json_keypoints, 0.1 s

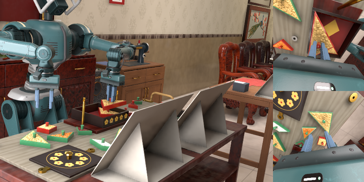R 429 -378 1005, 0 1 -100, -75 -66 -1, 40. L 476 -5 984, -1 0 -100, -100 1 1, 14. Base. Camera 1483 -1350 1406, -53 82 -22, 83 56 9
{"right": {"points": [428.9, -378.5, 1124.7, 452.0, -358.2, 1005.0, 406.9, -397.6, 1004.5]}, "left": {"points": [477.5, -4.6, 1104.4, 459.4, -4.4, 984.5, 493.6, -4.7, 984.2]}, "base": [0.0, 0.0, 0.000]}

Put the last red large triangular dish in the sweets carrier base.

{"right": {"points": [428.7, -378.6, 1125.0, 451.9, -358.2, 1005.2, 406.7, -397.6, 1004.8]}, "left": {"points": [478.7, -5.5, 1084.4, 468.0, -5.9, 964.5, 488.4, -6.1, 964.4]}}
